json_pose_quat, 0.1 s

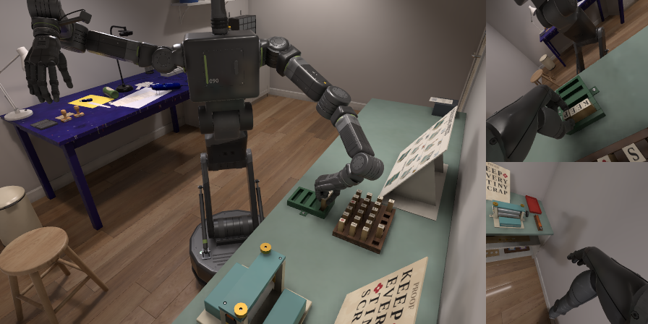R 395 -463 479, 0 0 -100, 100 0 0, 96, tips 15 -12 123, 21 106 124, 4 106 125, -13 107 122, -28 104 102. L 469 296 54, -7 -1 -100, 66 75 -5, 3, tips 15 -35 124, 16 -61 125, 6 -45 63, -10 -43 56, -22 -42 51. Base. Camera 1251 -74 722, -85 10 -52, 13 99 -3
{"right": {"position": [0.395, -0.463, 0.479], "rotation": [0.000, -0.707, -0.708, -0.001], "gripper": 0.096, "thumb": [0.015, -0.012, 0.123], "index": [0.021, 0.106, 0.124], "middle": [0.004, 0.106, 0.125], "ring": [-0.013, 0.107, 0.122], "little": [-0.028, 0.104, 0.102]}, "left": {"position": [0.469, 0.296, 0.054], "rotation": [0.030, -0.353, -0.935, 0.017], "gripper": 0.003, "thumb": [0.015, -0.035, 0.124], "index": [0.016, -0.061, 0.125], "middle": [0.006, -0.045, 0.063], "ring": [-0.010, -0.043, 0.056], "little": [-0.022, -0.042, 0.051]}, "base": [0.000, 0.000, 0.000]}

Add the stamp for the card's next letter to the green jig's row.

{"left": {"position": [0.469, 0.296, 0.055], "gripper": 0.002, "thumb": [0.015, -0.034, 0.124], "index": [0.016, -0.062, 0.125]}}
